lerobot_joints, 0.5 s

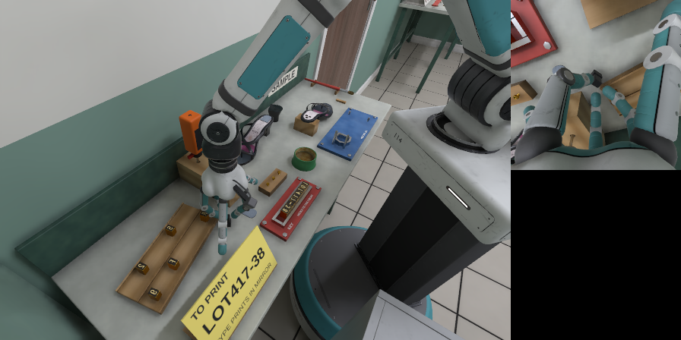R joints 7 39 105 8 36 17, 581 -43 853, 1 8 -100, 86 -51 -3, 23, tips 0 -20 146, 110 -36 132, 12 16 146, -11 16 146, -112 -37 130. Torso joints 694. Base. Camera 619 338 1379, -19 -68 -71, -97 23 4
{"j1.pos": 7.1, "j2.pos": 39.1, "j3.pos": 105.1, "j4.pos": 8.1, "j5.pos": 35.9, "j6.pos": 17.3, "grip.pos": 15, "thumb_x.pos": 0.0, "thumb_y.pos": -19.6, "thumb_z.pos": 145.9, "index_x.pos": 109.9, "index_y.pos": -35.7, "index_z.pos": 131.9, "middle_x.pos": 11.6, "middle_y.pos": 15.9, "middle_z.pos": 146.0, "ring_x.pos": -11.3, "ring_y.pos": 15.7, "ring_z.pos": 146.2, "little_x.pos": -112.4, "little_y.pos": -36.7, "little_z.pos": 129.5, "t1.pos": 693.7, "forward.pos": 0.0, "left.pos": 0.0, "turn_left.pos": 0.0}

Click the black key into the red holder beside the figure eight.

{"j1.pos": 7.1, "j2.pos": 40.9, "j3.pos": 104.8, "j4.pos": 8.4, "j5.pos": 34.4, "j6.pos": 17.0, "grip.pos": 13, "thumb_x.pos": 0.0, "thumb_y.pos": -18.5, "thumb_z.pos": 146.1, "index_x.pos": 113.0, "index_y.pos": -36.6, "index_z.pos": 128.9, "middle_x.pos": 11.1, "middle_y.pos": 14.9, "middle_z.pos": 147.0, "ring_x.pos": -10.2, "ring_y.pos": 14.6, "ring_z.pos": 146.4, "little_x.pos": -113.3, "little_y.pos": -36.6, "little_z.pos": 129.2, "t1.pos": 693.7, "forward.pos": 0.1, "left.pos": -0.2, "turn_left.pos": 0.0}
